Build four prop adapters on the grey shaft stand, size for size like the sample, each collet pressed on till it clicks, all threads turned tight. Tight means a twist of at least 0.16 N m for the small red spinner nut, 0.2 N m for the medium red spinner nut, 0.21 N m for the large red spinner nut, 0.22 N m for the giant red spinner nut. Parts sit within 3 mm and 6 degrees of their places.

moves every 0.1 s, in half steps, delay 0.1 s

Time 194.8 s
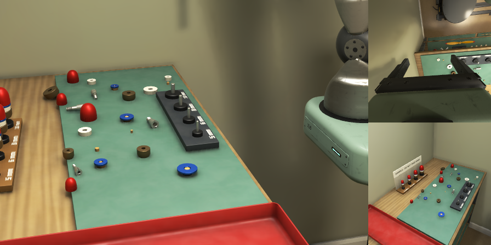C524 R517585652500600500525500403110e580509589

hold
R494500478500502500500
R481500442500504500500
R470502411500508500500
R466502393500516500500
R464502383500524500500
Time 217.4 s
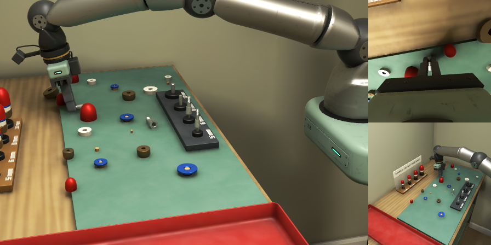C524 R434643579518598503485500599008e512571568

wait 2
R512478500498494512500
R528460497494488522500
R544458493493484530500
R546472491493482534500
R554474491491482536500
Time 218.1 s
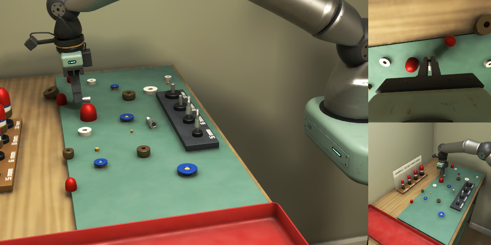C524 R440636578499600499476500597008e527543566

R564474491485478542500
R570474491481474546500
R568476491481476542500
R560482491481478538500
R556484493481480534500e567466575
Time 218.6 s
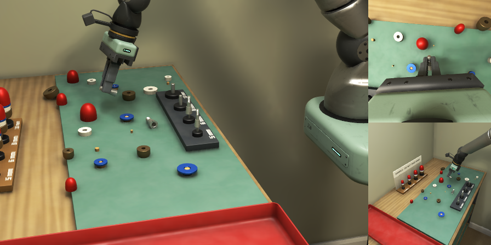C524 R458629575461590480455500589008e553519581

R552484495481482530500e555478567
R548488493481482528500e547490571
R552488495479480530500e543498573
R558484493473476535500e537502567
R562482491469474539500e525510562
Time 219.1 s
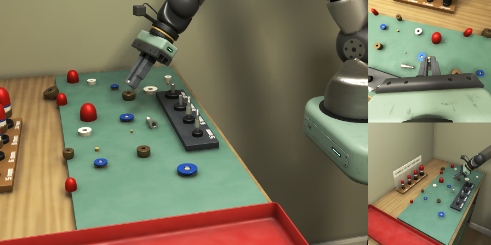C524 R473625574443569456439500580008e567516599

R566484493465474539500e513520568
R572484493461474539500
R574486493457472539500
R570492493459472535500
R554506495466478525500
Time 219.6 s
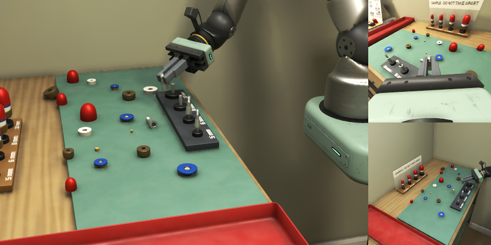C524 R493621572440526425422500563008e568526621

R536516497476484516500
R518512498
R506504500496498502500
hold
hold
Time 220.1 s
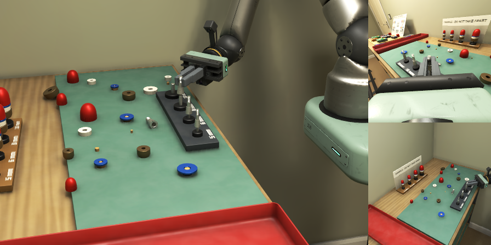C524 R499623571445509417417500555008e565534630

hold
hold
R498502500
R498504498
R500506498
R500510500
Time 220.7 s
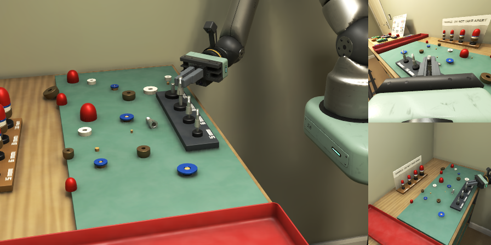C524 R499623571445509417417500555008e564535630

R500512500
R500512500
R500512500
R500510500
R500510500
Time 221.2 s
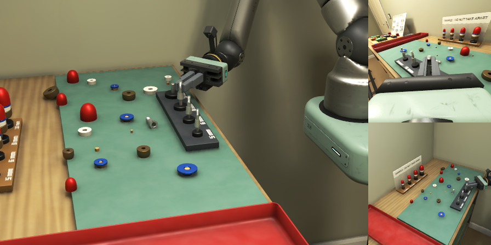C524 R499626571445509417417500555008e563538632

R500512500
R500514500
R500516500
R500514500
hold
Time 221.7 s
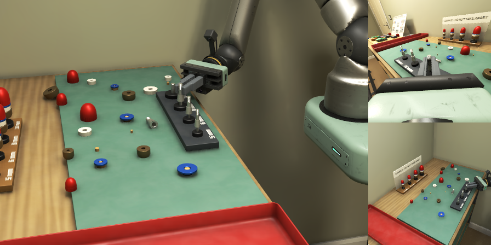C524 R499628571445507417417500555008e562540634

hold
R500506500
R500500500
hold
R500498500
hold
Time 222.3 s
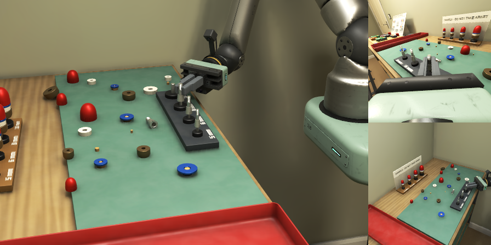C524 R499628571445508417417500555008e562539633

hold
R500500500500498500518
hold
R500502500
hold
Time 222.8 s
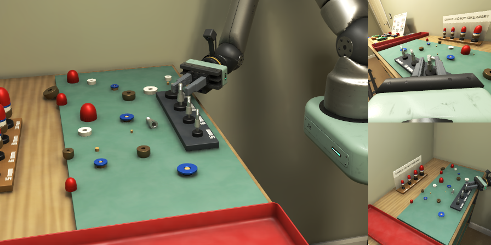C524 R499628571446508416416500555026e562539633

hold
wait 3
R500470500
R498442498504496498503
R486452486520474490500
R470478477534450483500
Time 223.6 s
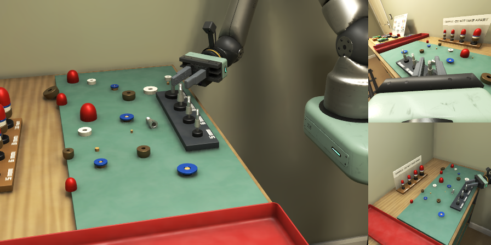C524 R499620571449512415414500551029e565529623

R463498473542440485500
R466510475546440489500
R465520473548440493500
R465528473548440499500
R465542473546440505500
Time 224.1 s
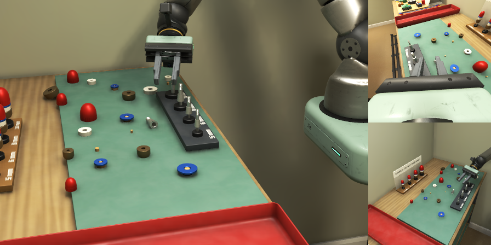C524 R489622563503553415400499496029e550528606

R468550475544444509500
R478554482530462507500
R490548492514482506500
R498528500506494504500
R500508498
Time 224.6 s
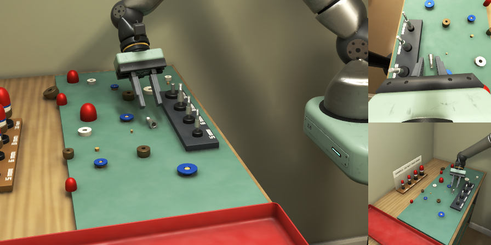C524 R483634559526575439408500460029e538534598

R500500500500500500500
R500500500
R500502500
R498514500e494510510
R496528500
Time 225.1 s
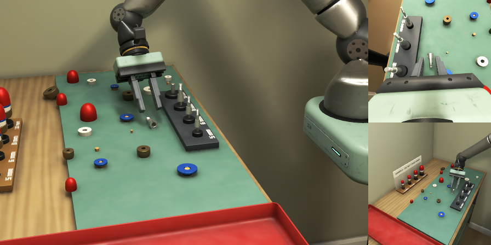C524 R483635558526575440408500460029e538535598

R498530500
R500522500
R500514500
R500508500
R500504500
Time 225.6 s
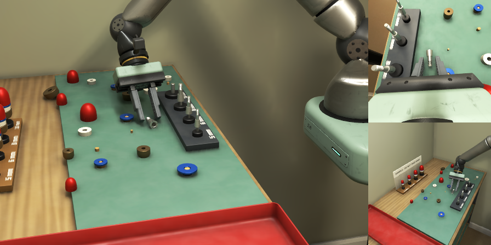C524 R482641558526575440408500460029e535538599

hold
R500500500500500500471
R500500500
hold
hold
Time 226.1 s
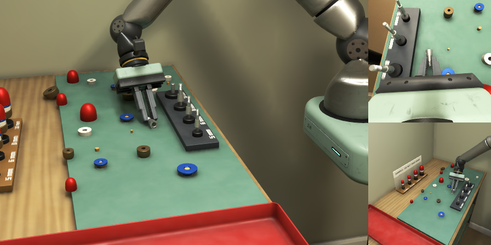C524 R482642558526575440408500460010e535538599

hold
hold
R504476510512504506500
R508454522528506511500
R513452532542510515500
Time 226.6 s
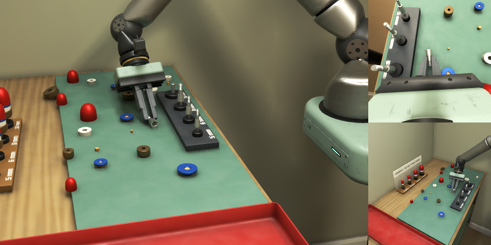C524 R483638560523580444408500462010e541531595

R513464538552512519500
R517468542558514519500
R517470544558514517500
R515476544558514515500
R517476542560514513500
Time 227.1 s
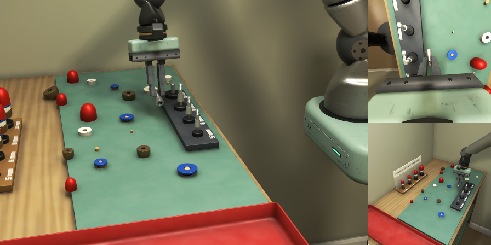C524 R487629571503599490403500474010e559515577

R517478540560514513500
R515480542560514511500
R515482542562514509500
R515484542562514507500e489508456
R515486542562514505500e475518456
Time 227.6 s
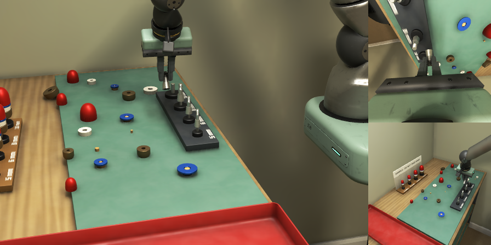C524 R491623583494589545401500487010e564513563

R513492542562514505500e461526453
R511506532552512503500
R508516524538508501500
R504512514522504500500
R502504504
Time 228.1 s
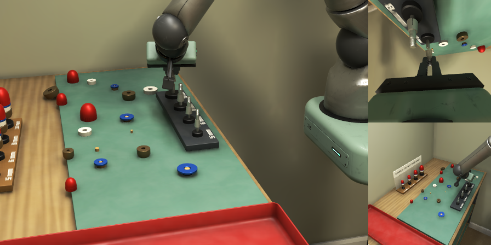C524 R494623592498560580400500498010e554520553

hold
R500500500500500500500
hold
R500502500
R500506500
R500508500
R500510500
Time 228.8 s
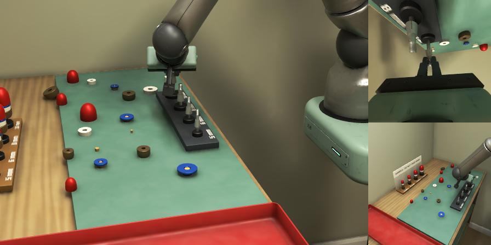C524 R494624592499559581400500498010e553521552

R500512500
R500512500
R500510500
R500510500
R500512500
